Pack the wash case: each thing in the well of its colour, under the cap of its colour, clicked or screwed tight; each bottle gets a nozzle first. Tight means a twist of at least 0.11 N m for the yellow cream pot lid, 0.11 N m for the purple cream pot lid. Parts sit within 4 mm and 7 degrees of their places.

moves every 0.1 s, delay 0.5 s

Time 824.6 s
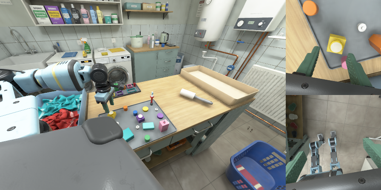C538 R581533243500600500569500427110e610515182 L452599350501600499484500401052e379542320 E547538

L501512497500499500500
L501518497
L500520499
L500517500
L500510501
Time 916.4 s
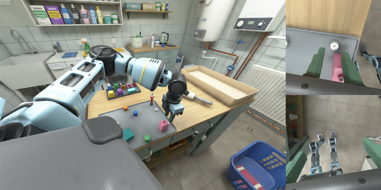C538 R581533243501600500569500427110e609514182 L534604335501600499531499405033e459531351 E547538

L500509500
L500513500
L500514500
L500511500
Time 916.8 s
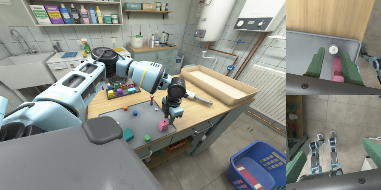C538 R581533243500600500569500427110e609514182 L534607335501600499531499405033e460533351 E547538

L500507500
L500503500
hold
hold
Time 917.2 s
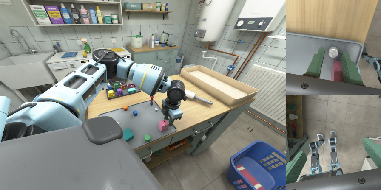C538 R581533243500600500569500427110e609514182 L534611335501600499531499405033e460535351 E547538

L500500500500500500479
hold
hold
hold
